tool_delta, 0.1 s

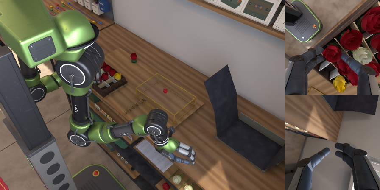R 154 917 546, 76 62 -20, 60 -79 -16, 13, tips 0 -15 146, 12 14 146, -12 14 147. L -307 1086 1228, 0 100 0, 4 0 100, 43, tips 0 31 145, 12 -31 147, -12 -28 146. Base. Camera 1164, -2 71 70, 100 3 0

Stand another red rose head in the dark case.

R500500500500500500499t500500500i500500500m500500500 L500500500500500500516t500509501i500491500m500489501 B500500500
